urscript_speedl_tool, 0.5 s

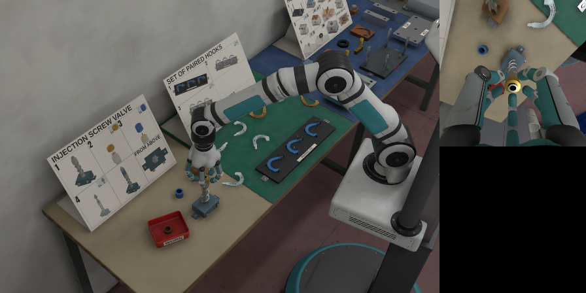R -45 1345 1161, 1 100 0, 48 0 -88, 39, tips 0 -27 146, 26 -8 147, 16 22 146, -16 22 147, -26 -9 146. Base. Camera 1512, 0 72 70, 100 0 0

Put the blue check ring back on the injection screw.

speedl(in_tool([0.016, -0.075, -0.065, 0.20, -0.28, -0.02]), a=5)
rq_move(192)
set_thumb([0.000, -0.002, 0.000])
set_index([0.000, 0.000, 0.000])
set_middle([0.000, 0.000, 0.000])
set_ring([0.000, 0.000, 0.000])
set_little([0.000, 0.000, 0.000])
set_base([0.000, 0.000, 0.000])
